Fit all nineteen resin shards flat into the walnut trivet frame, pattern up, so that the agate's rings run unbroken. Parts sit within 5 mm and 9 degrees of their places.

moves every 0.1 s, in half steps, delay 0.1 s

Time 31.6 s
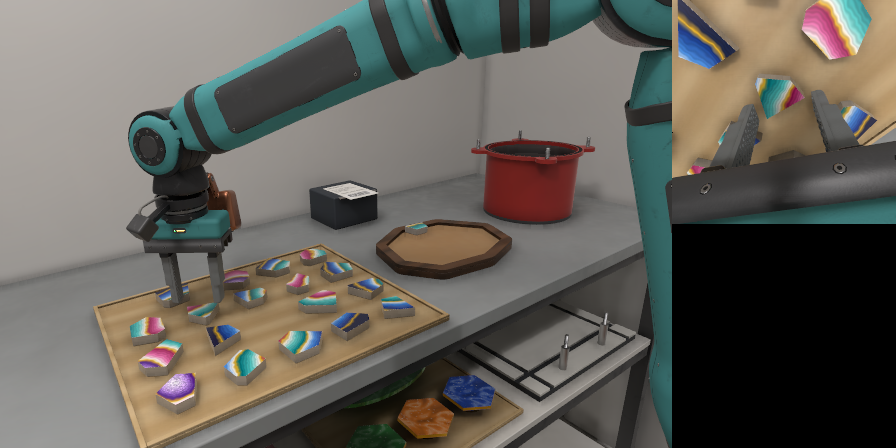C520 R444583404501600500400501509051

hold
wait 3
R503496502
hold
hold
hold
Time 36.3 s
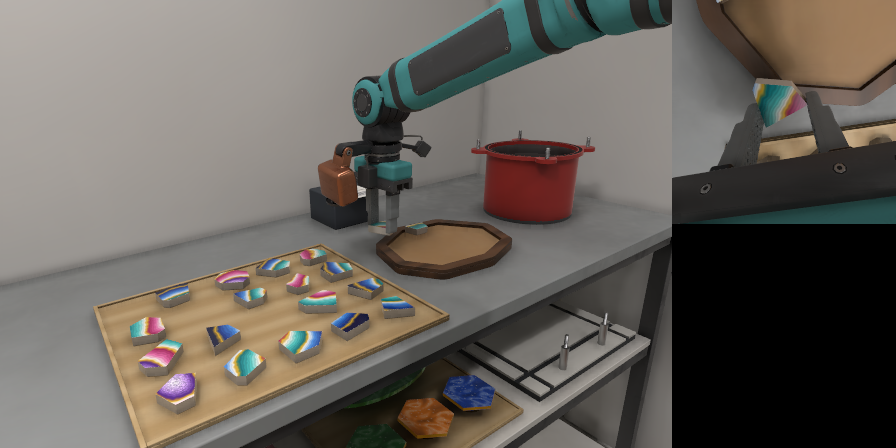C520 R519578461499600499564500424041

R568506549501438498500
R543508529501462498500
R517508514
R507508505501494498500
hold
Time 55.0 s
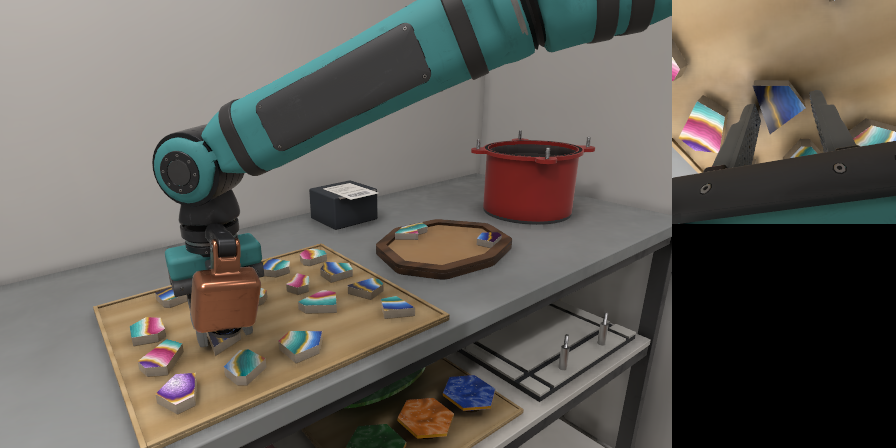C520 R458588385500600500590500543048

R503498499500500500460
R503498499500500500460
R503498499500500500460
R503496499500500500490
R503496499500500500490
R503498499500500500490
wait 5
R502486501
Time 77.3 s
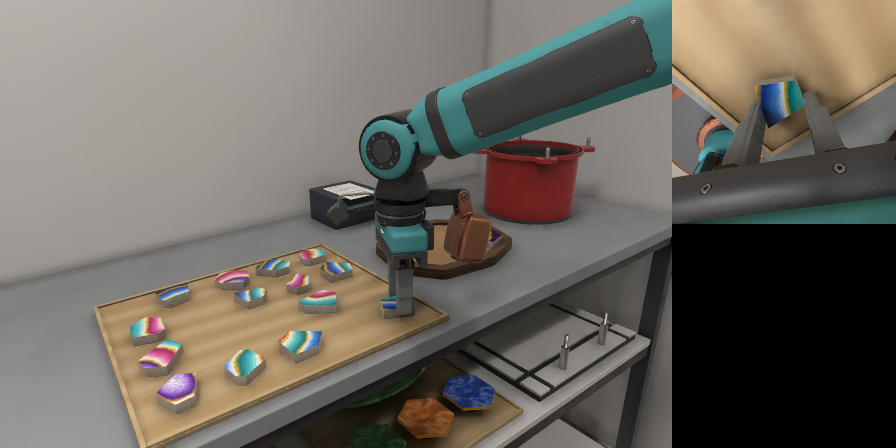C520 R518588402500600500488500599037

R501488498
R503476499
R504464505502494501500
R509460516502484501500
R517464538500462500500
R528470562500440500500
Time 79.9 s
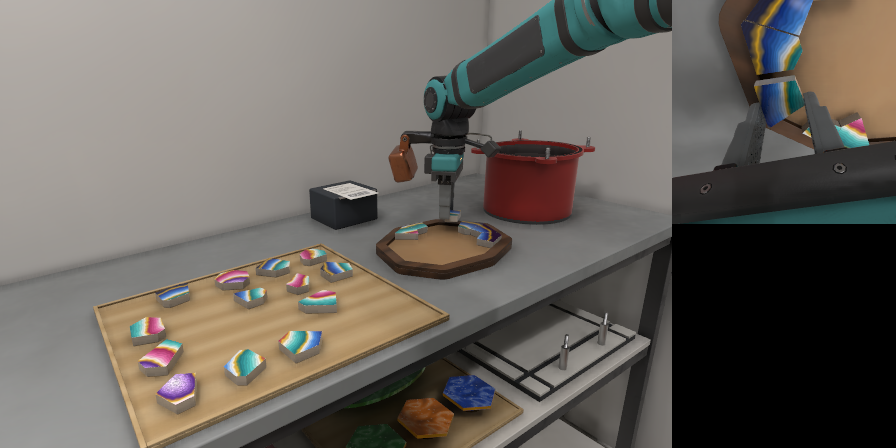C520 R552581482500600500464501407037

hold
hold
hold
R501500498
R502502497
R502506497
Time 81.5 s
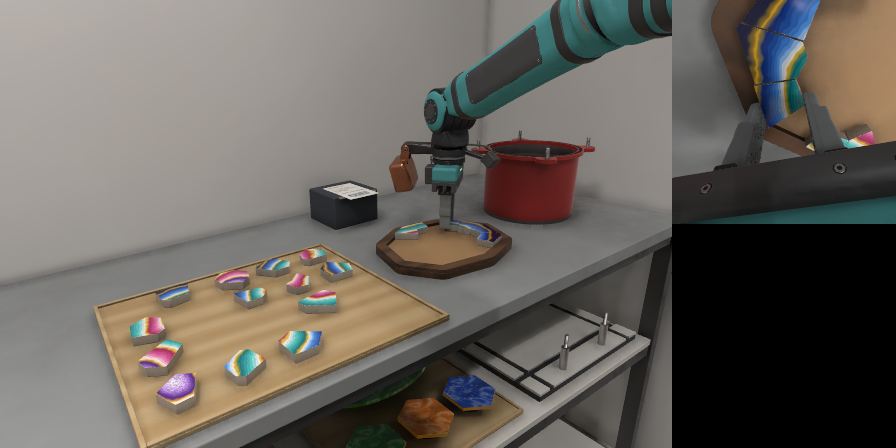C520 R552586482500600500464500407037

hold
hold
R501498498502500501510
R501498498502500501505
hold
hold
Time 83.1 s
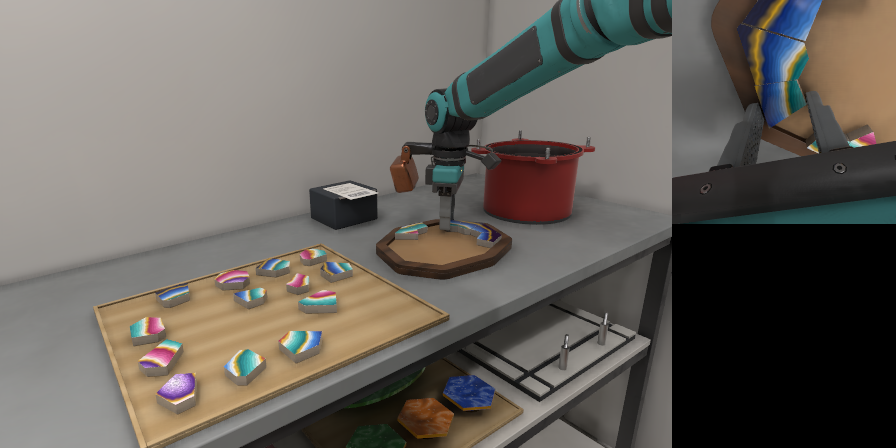C520 R553586482500600501464501407042

R499490497
R499480497
R493470493
R481466482500502500509
R454468464500506500500
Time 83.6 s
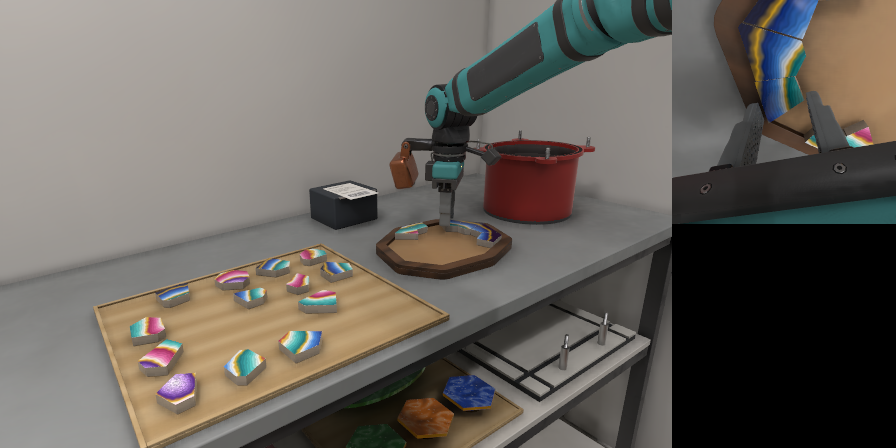C520 R552583481500600501464501407042

R428474442500510500500
R399480421500514500500
R383488408500516500500
R375494403500516500500
R374496400499518502500
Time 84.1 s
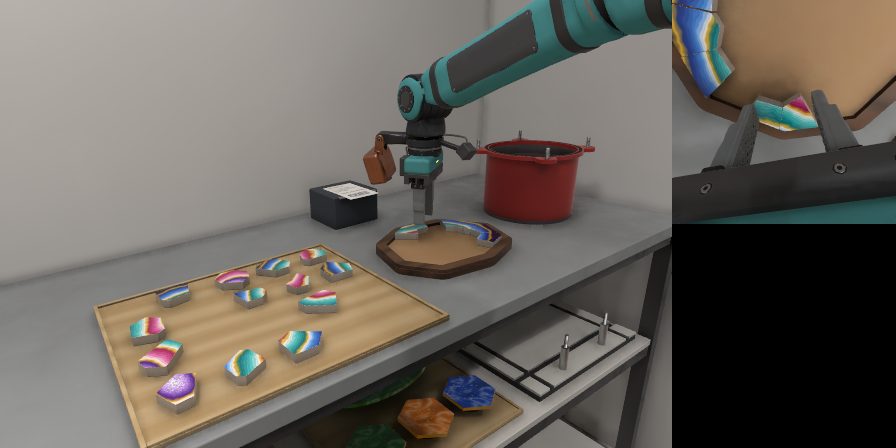C520 R535579469500600501457501410051

R373496399499518502500
R372498401499518502500
R372500401499516502500
R372500401499518502500
R372498401499518502500
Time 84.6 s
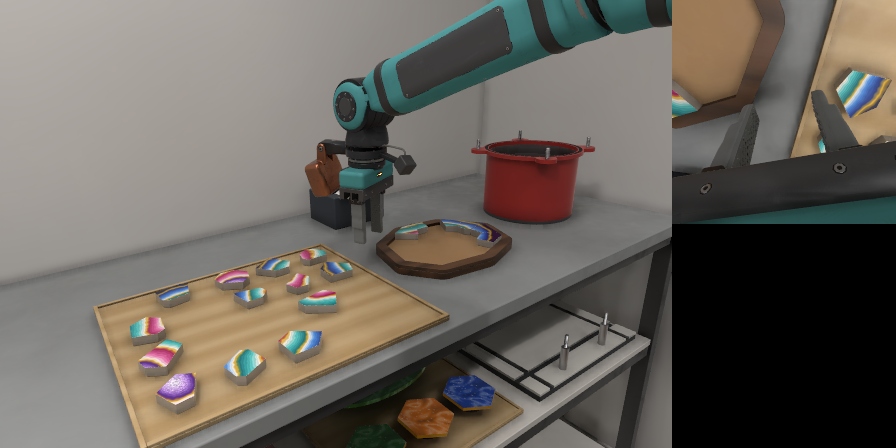C520 R504578444501600501444501417051

R373498402499518502500
R373500402499516502500
R375504403498516503500
R385508410498516503500
R401510421499514502500
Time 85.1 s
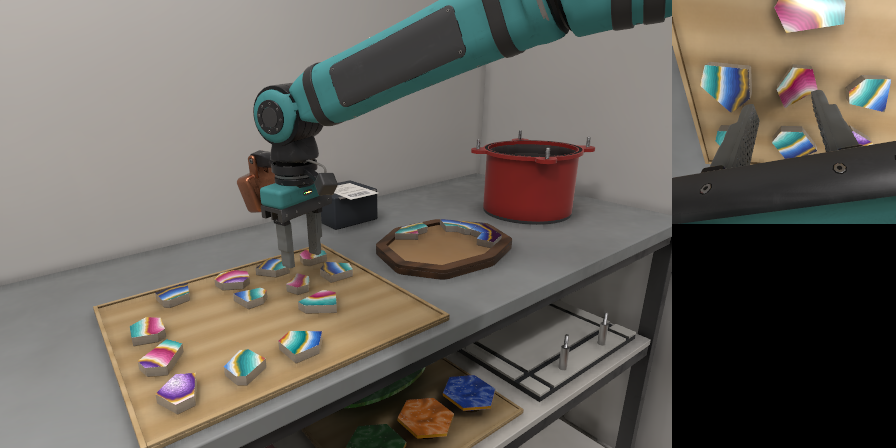C520 R478579424501600501434501425051

R431514446499510502500
R458516466499506502500
R483514486
R495510494
R501506498
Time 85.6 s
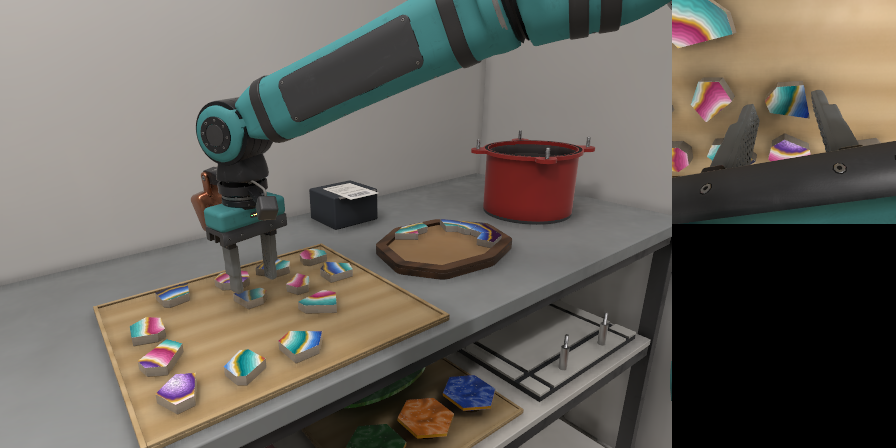C520 R463582412500600501429501430051

hold
hold
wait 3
R503496502
hold
hold
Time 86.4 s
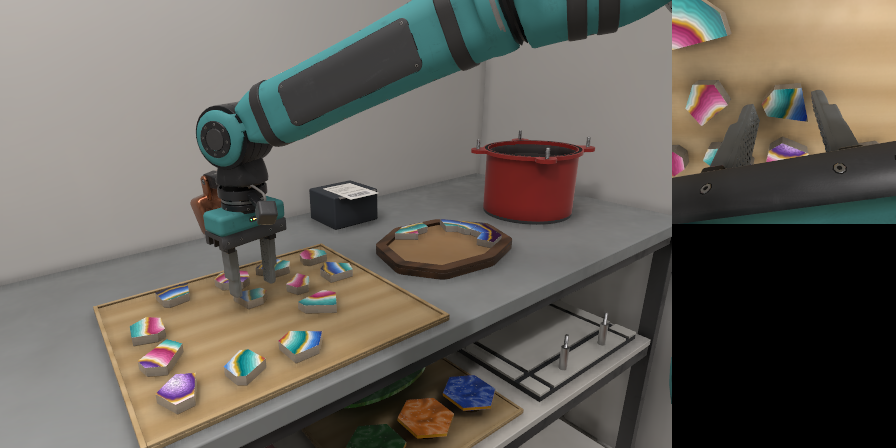C520 R463583412500600500429500430051

R504498501
hold
R503498499
hold
R503502499
R504510501
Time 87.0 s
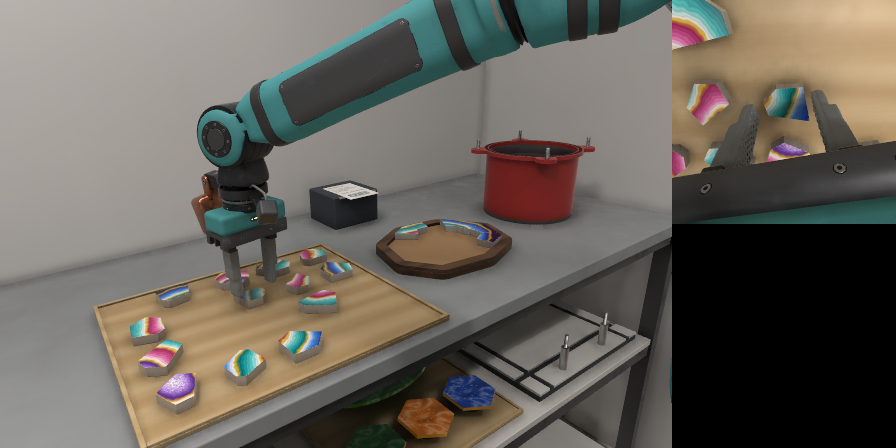C520 R463583412500600500429500430051

R504516501
R503520499
R503516499
R503510499
hold
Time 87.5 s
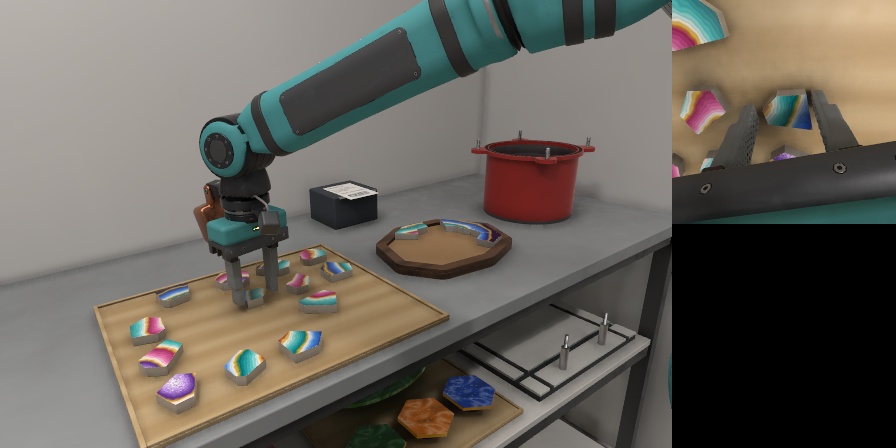C520 R463587412500600500429500430051

hold
R501498498500500500460
R501498498500500500460
R503498499500500500460
R502498501500500500490
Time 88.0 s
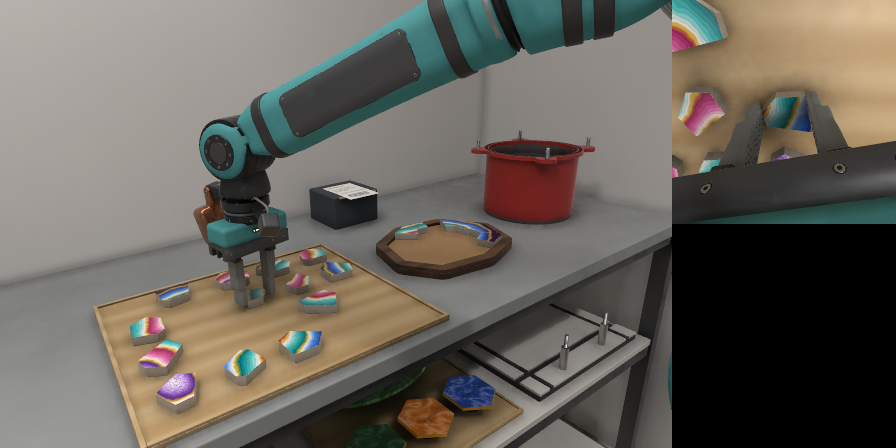C520 R463588412500600500429500430040

R502498501500500500490
R502498501500500500490
R503498499
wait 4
R503488499
R504476501
R508462506500504500500
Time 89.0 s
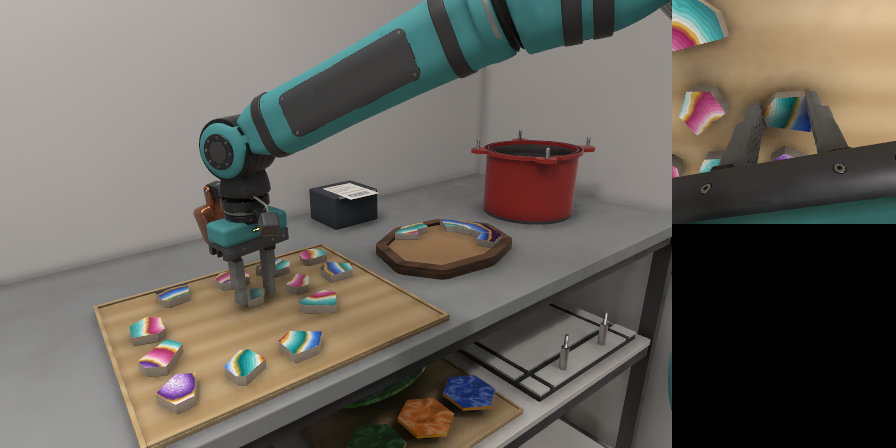C520 R463587412500600500429500430040

R520458514500512500500
R544462532500528500500
R569468554500544500500
R594476576500560500500
R608484586500570500500
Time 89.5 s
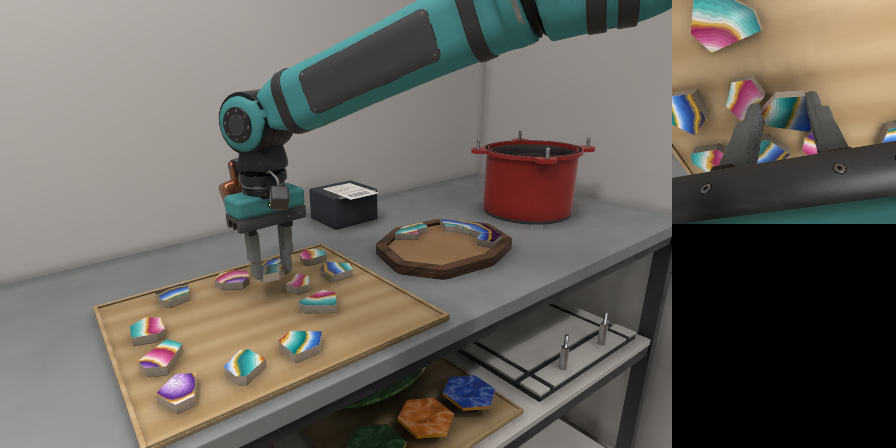C520 R472579419500600500416500445040

R617492592501576498500
R618496593501576498500
R619498595501576498500
R619498595501576498500
R619498595501578498500
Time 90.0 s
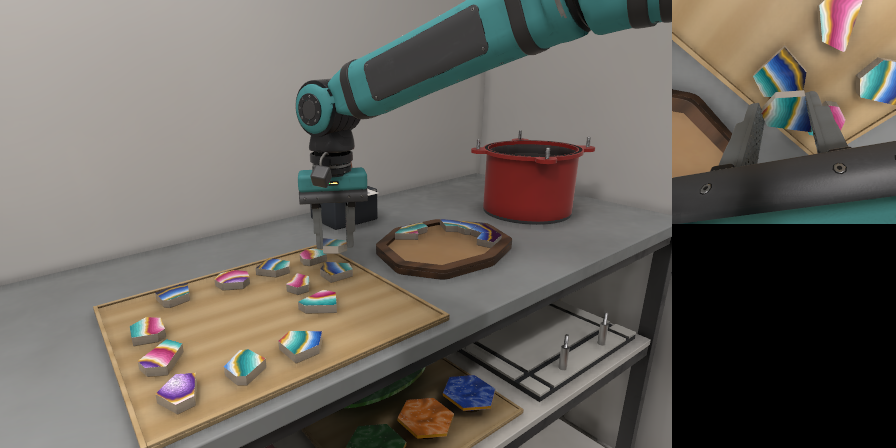C520 R497578440499600499400499501040

R618498593502578497500
R618498593502578497500
R618498593502576497500
R619500595501576498500
R616502593501576498500
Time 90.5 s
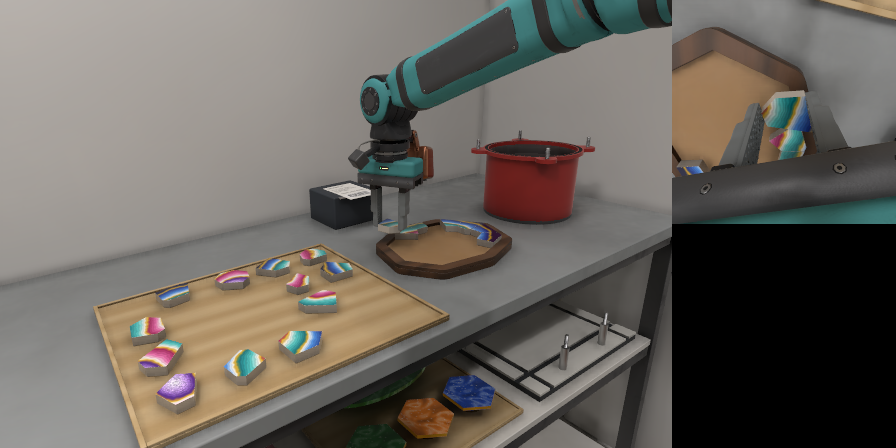C520 R523578462500600499418500558040

R607504585501570498500
R593506573501560498500
R566508552501542498500
R542508531501526498500
R518508512501512498500
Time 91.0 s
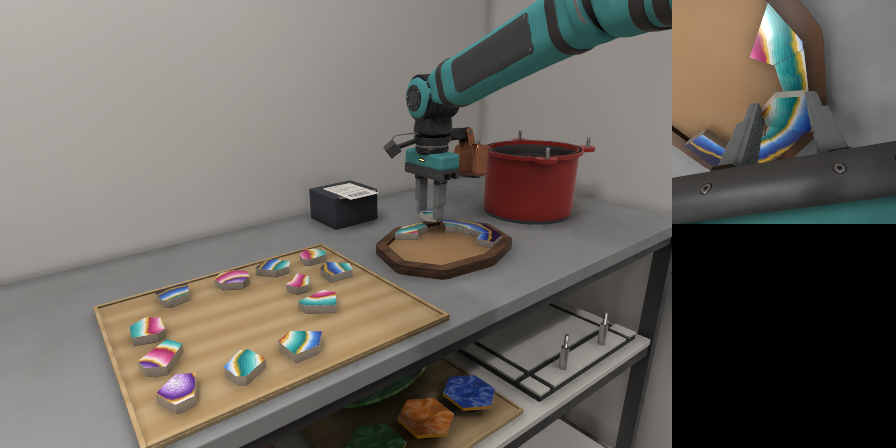C520 R543580479499600499453500588040

R505508503
hold
hold
R501498498
hold
hold
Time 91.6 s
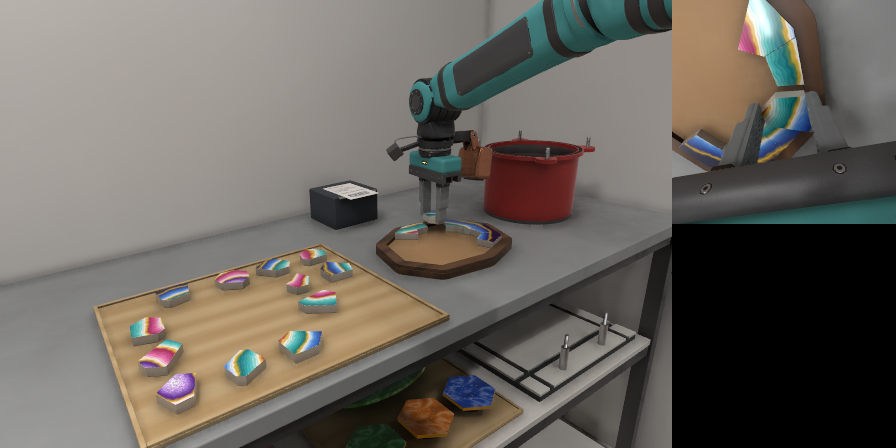C520 R545581480500600500456500590040

hold
hold
R498498496
hold
R498498496
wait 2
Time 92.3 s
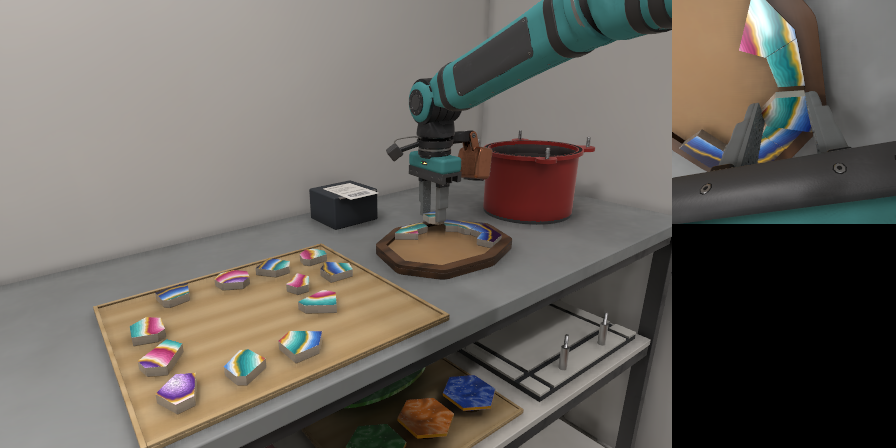C520 R545581479500600500456500590040

R499500497
R499502497
R499506497
R501508498
R501510498
R501510498
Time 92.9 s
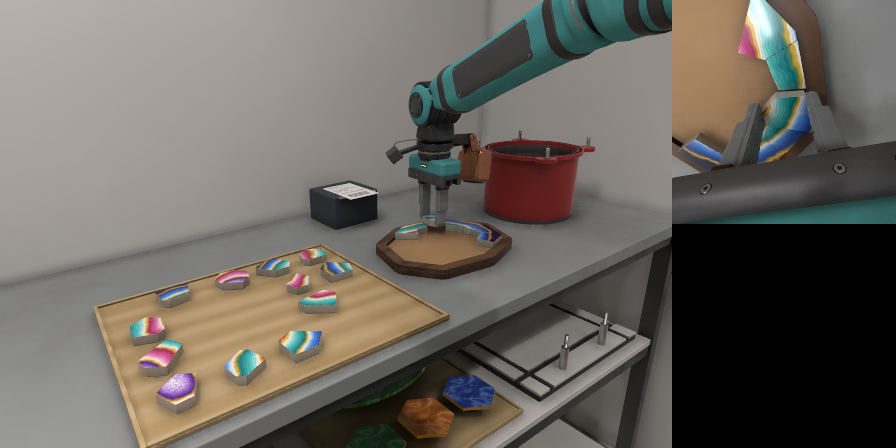C520 R545583479500600500456500590040

R499508497
R501504498
hold
hold
R500498500
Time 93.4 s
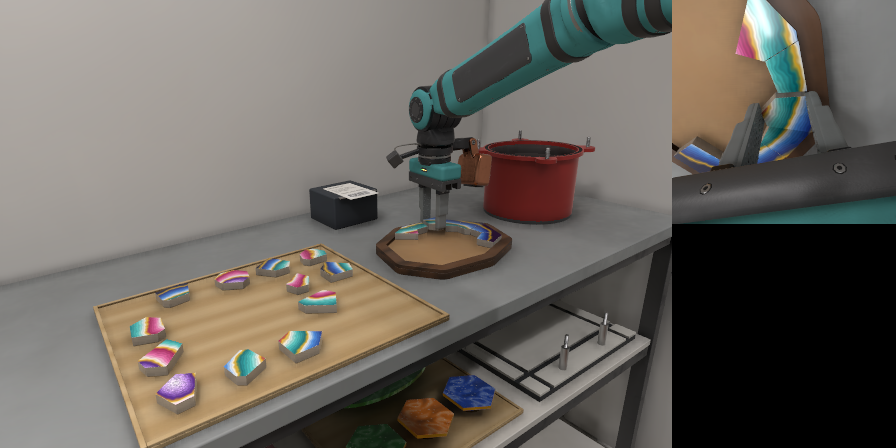C520 R545585479500600500456500590040

hold
hold
hold
R499498497500500500510
R499498497500500500505
hold
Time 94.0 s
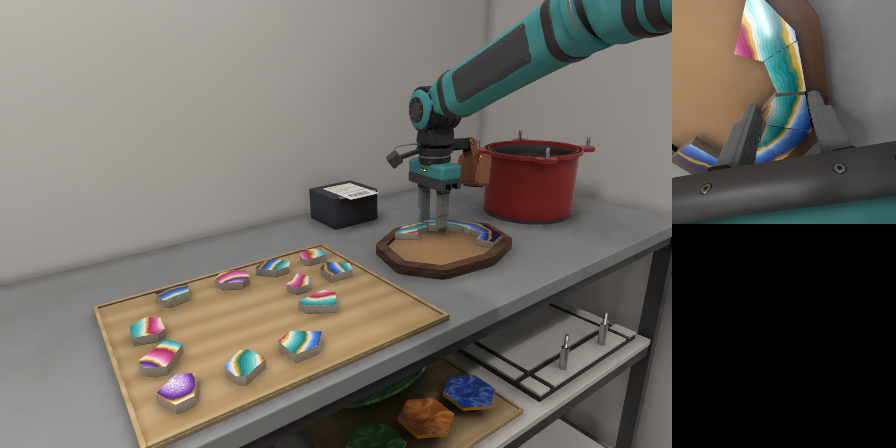C520 R545585480500600500456500590048

hold
R501496498
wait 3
R501492498
R499484497
R493476493501494498500
R481472482500484500505
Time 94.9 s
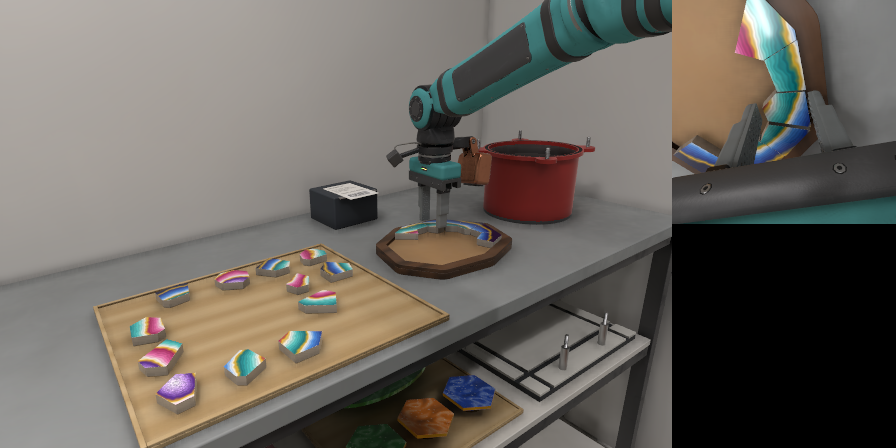C520 R545584480500600500456500590045

R455474460500460500500
R429478437500436500500
R402486414500410500500
R384490400500396500500
R377494392499388502500
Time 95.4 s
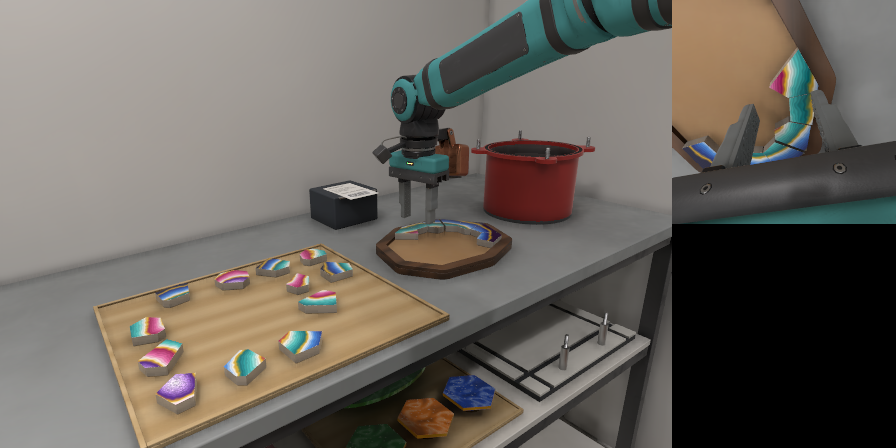C520 R533579470501600500427501569050

R374496390499386502500
R376498391499386502500
R374498390499386502500
R376500391499386502500
R377502392499388502500
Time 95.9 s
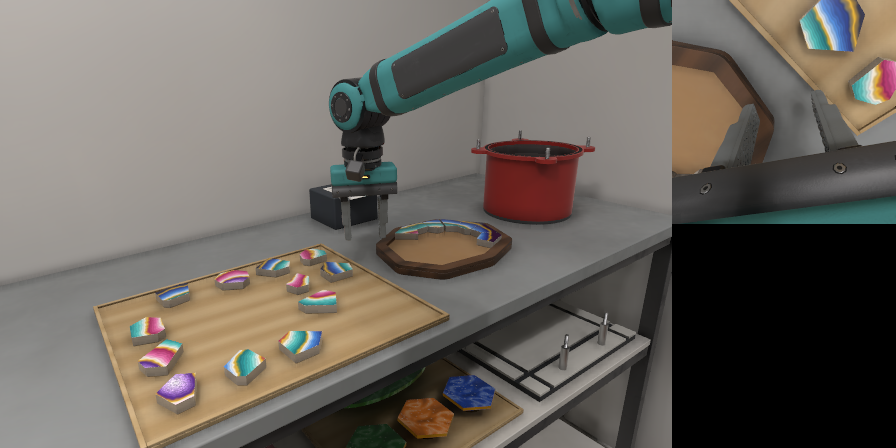C520 R505578446501600501401501487050

R388508402499398502500
R403510415499412502500
R432514439496438502500
R458514462496462502500
R481514485499482502500
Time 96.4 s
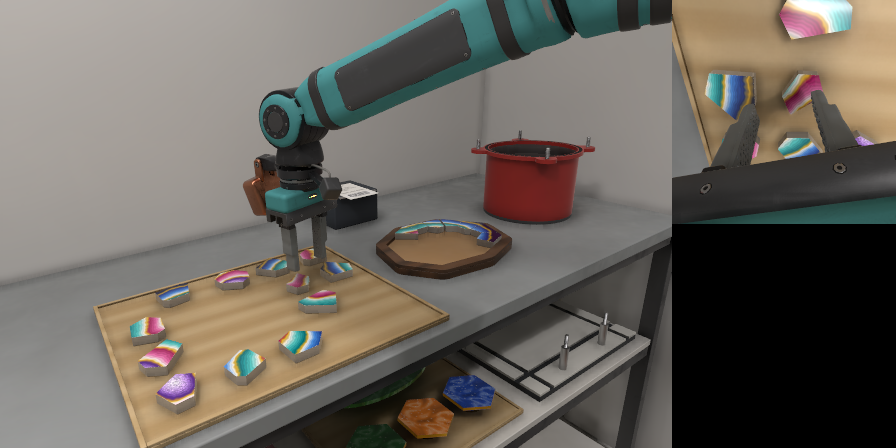C520 R482580425501600501437501423050

R495512494
R500508500
hold
hold
hold
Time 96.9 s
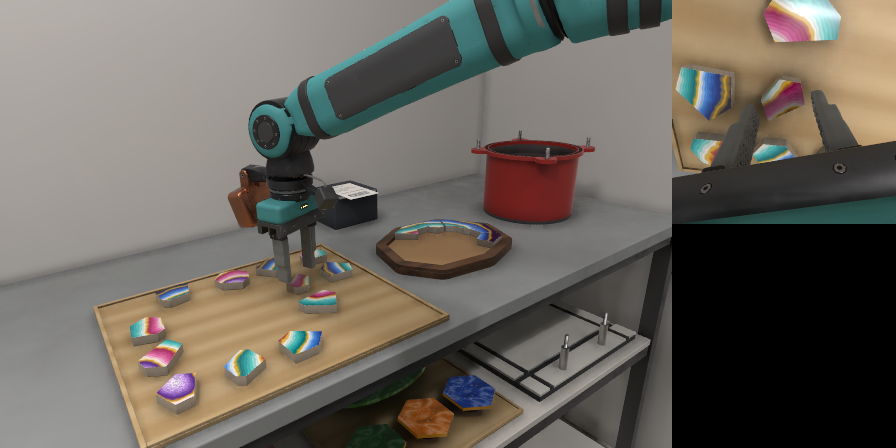C520 R479583423501600501443501418050

hold
hold
R503498499
R504496501
hold
hold
R503498499
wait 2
R503506499
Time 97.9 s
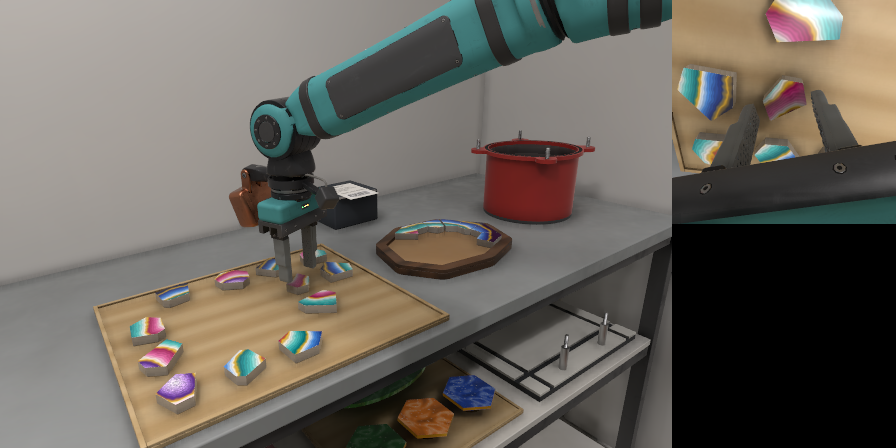C520 R479583423500600501443501418050

R503514499
R503518499
R501516498
R501510498
R501506498
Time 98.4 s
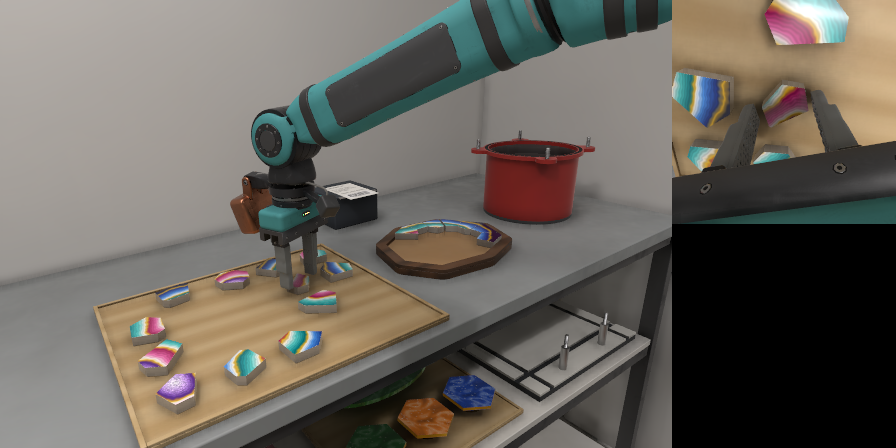C520 R479587423500600500443501418050

hold
hold
R502498501499500502460
R502498501499500502460
R503498499500500500460
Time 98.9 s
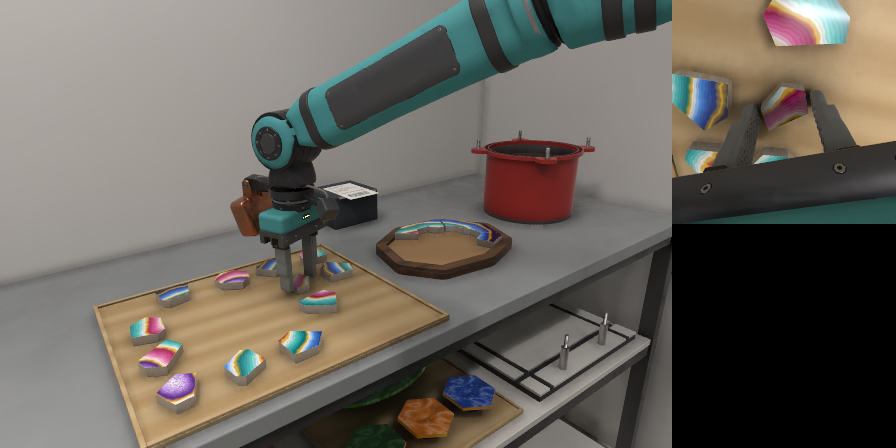C520 R479587423500600500443500418041

R501498498500500500490
R501498498500500500490
R501498498500500500490
hold
hold
hold
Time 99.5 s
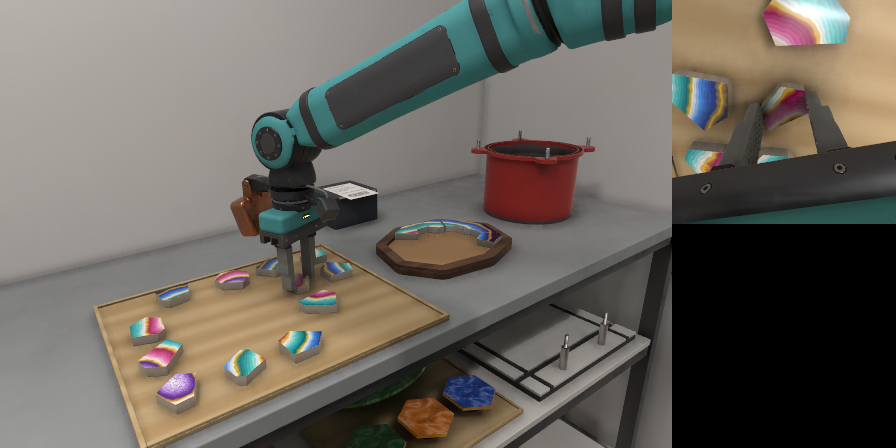C520 R479587423500600500443500418040

hold
R503486499
R504476501
R510464507500494500500
R520460514500482500500
R544462532500458500500
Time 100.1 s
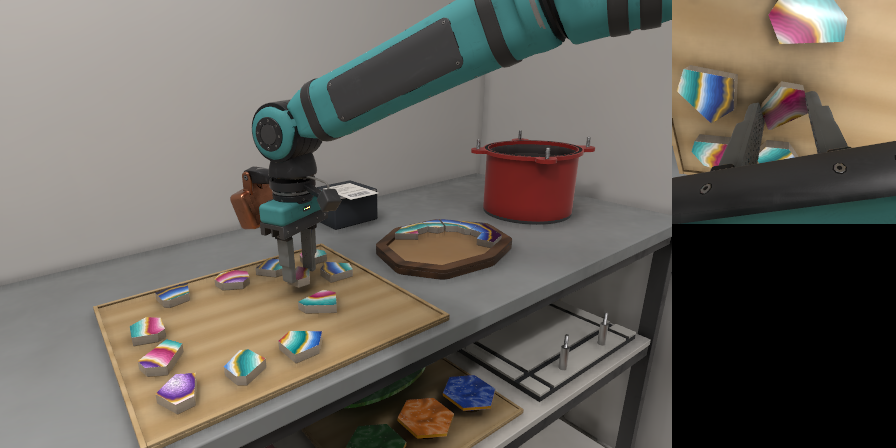C520 R480583424500600500445500417040

R568468549500436500500
R591478569500416500500
R602486577500404500500
R607492580500398500500
R609494579501398498500
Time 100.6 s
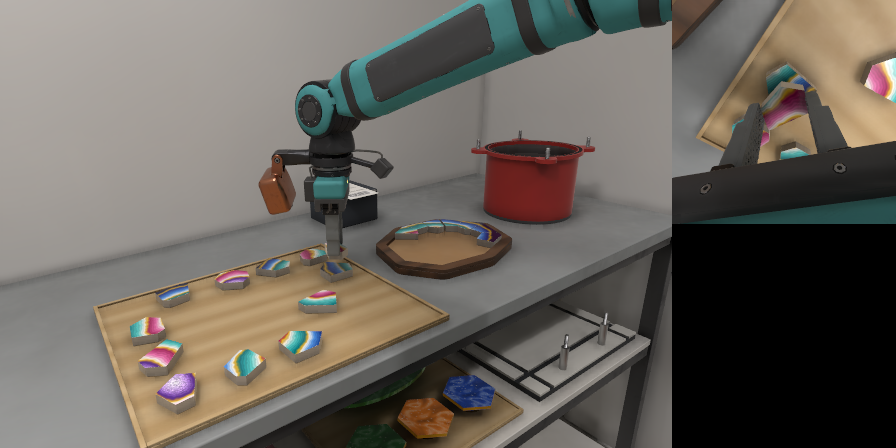C520 R497578437500600500499500400040

R607496578501400498500
R604498578501400498500
R604498578501400498500
R604500578501400498500
R604502578501400498500
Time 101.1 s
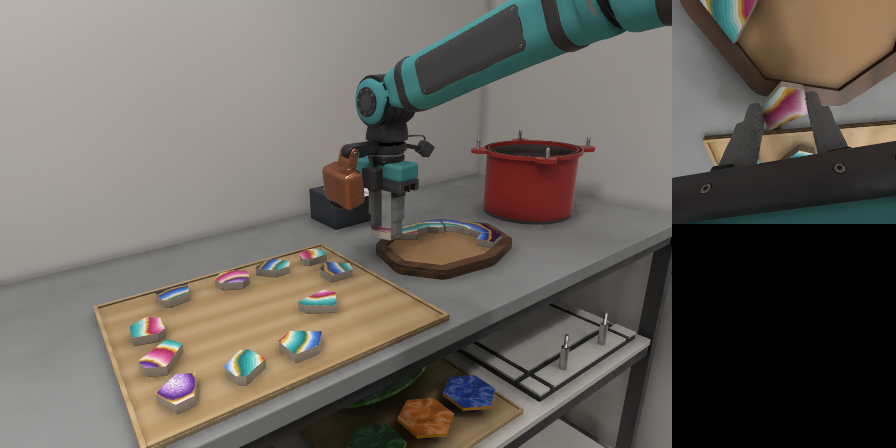C520 R520578455499600500571500429040

R599504575501406498500
R591506569501414498500
R567508551501436498500
R544508532501458498500
R520508514501480498500
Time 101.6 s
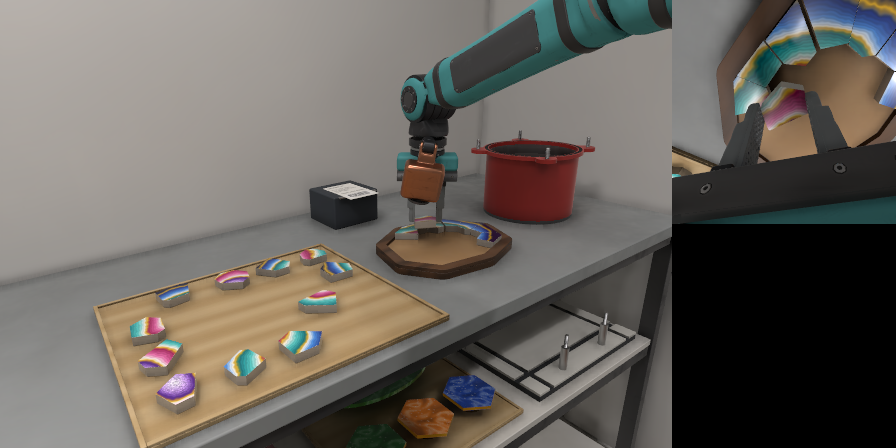C520 R540580471499600499599501489040

R508506503
R501504498
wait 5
R499498497
hold
hold
hold
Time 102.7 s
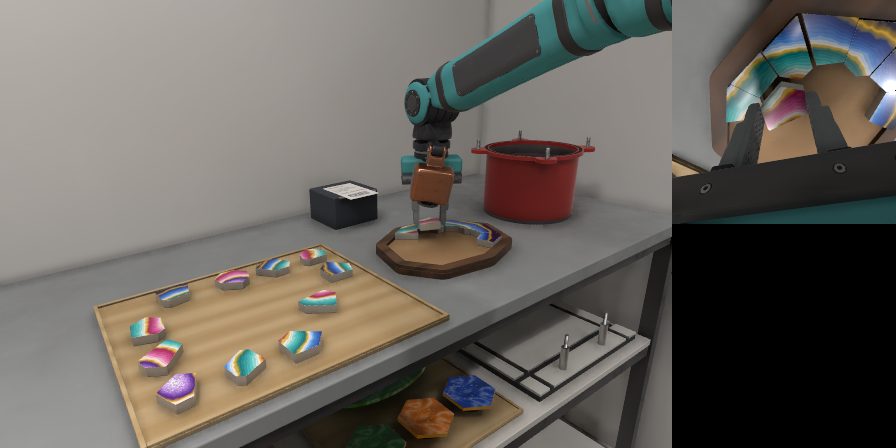C520 R541581471500600500600500492040

R499500497
R499504497
R499508497
R499508497
R499510497
R501510498
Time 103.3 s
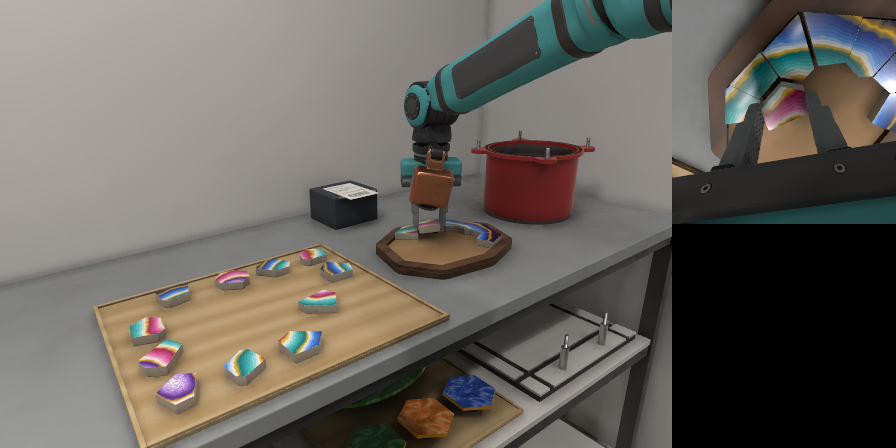C520 R541582471500600500600500492040

R501510498
R500506500
R499504502
R501502503
R501500503
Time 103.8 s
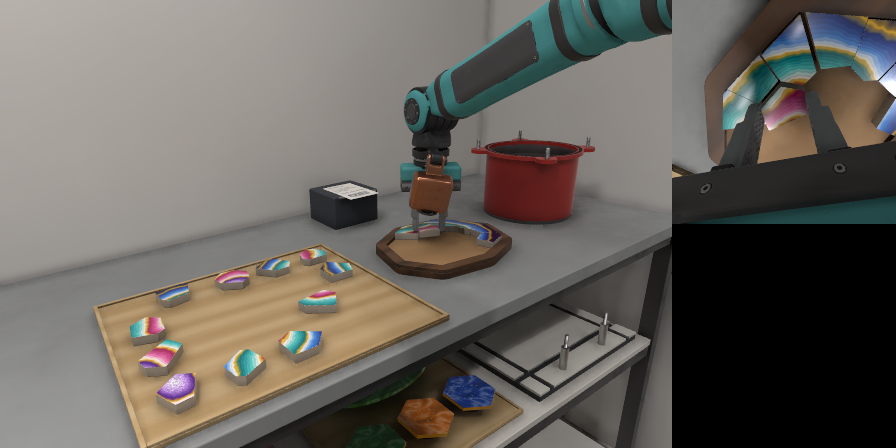C520 R541584471500600500600500492040

hold
hold
hold
R501498498502500501510
R501498498502500501505
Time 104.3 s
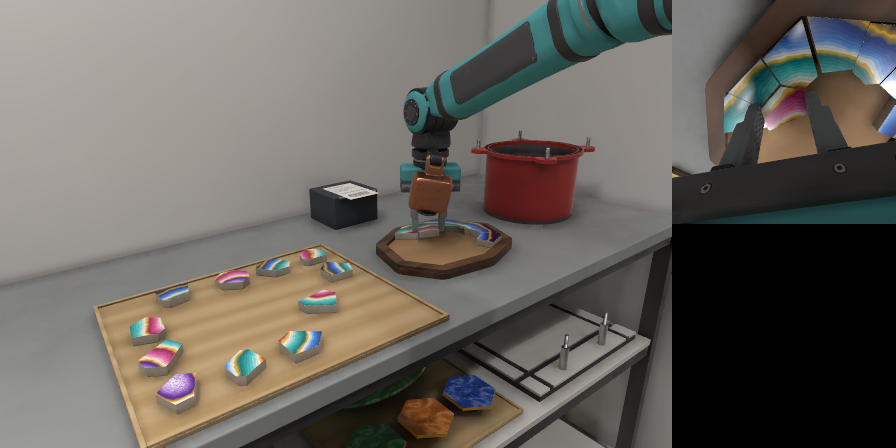C520 R541585472500600500600500492042

hold
hold
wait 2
R499490497
R499482497
R492474494500502500500
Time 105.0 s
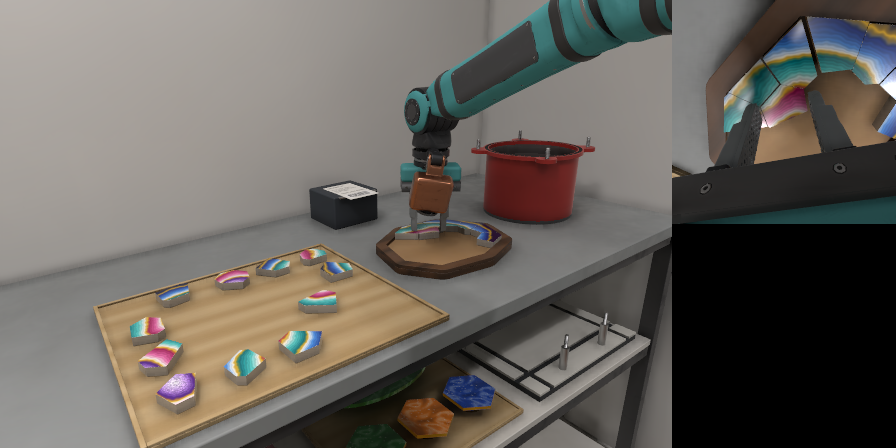C520 R541584472499600500600501492045

R480472491500508500508
R452474482500520500500
R424478473500534500500
R395486462500546500500
R377490457500554500500
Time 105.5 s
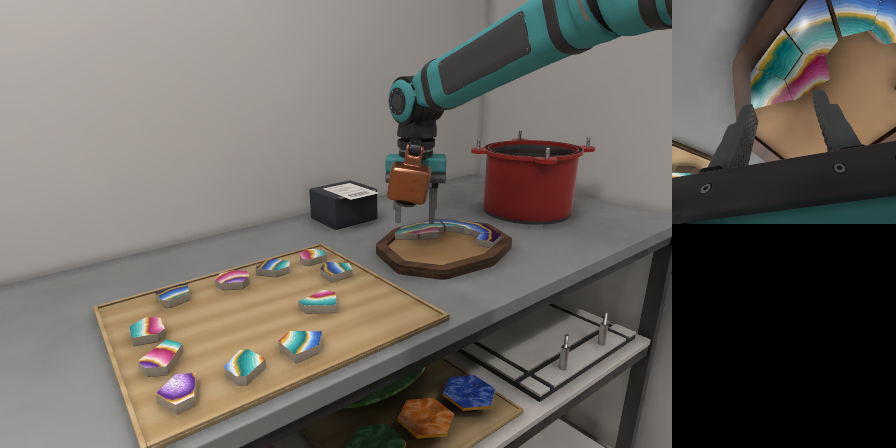C520 R529579468500600500597500474053

R367494453500556500500
R364496451499558502500
R365500449499558502500
R368502452499558502500
R379506457499552502500
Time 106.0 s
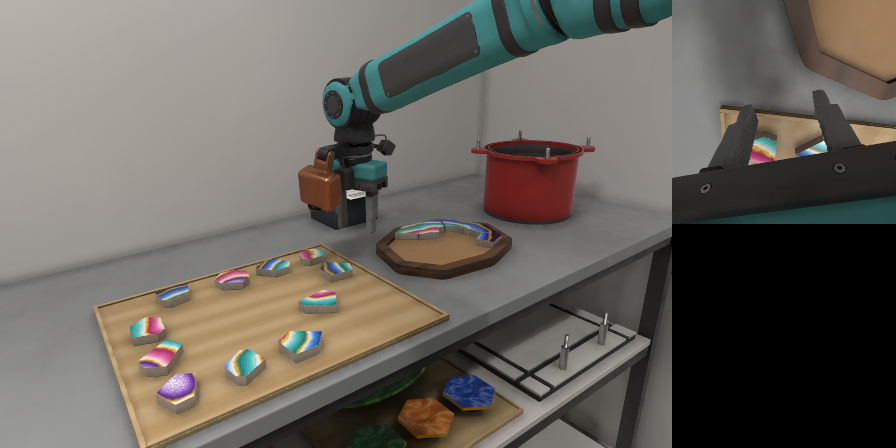C520 R499579457501600500575499434053

R395510462501546503500
R425514471501532503500
R455516481501520503500
R481514492
R495512497
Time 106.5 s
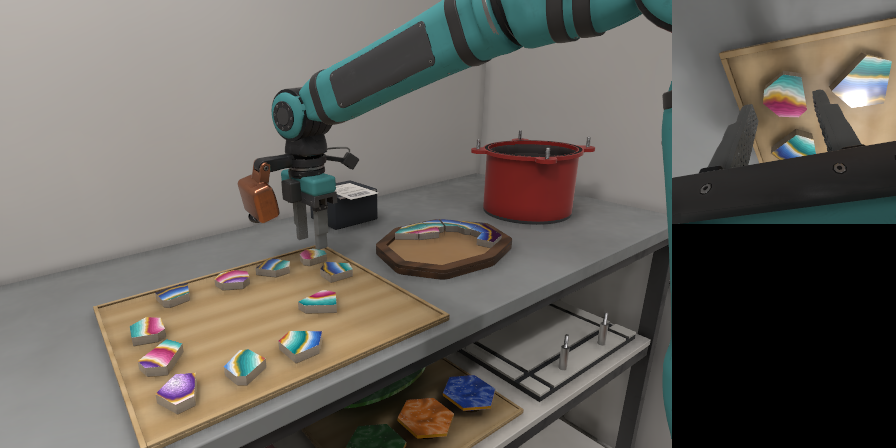C520 R483582451500600500558500418053

hold
R503502499500500500500
hold
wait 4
R502496501
hold
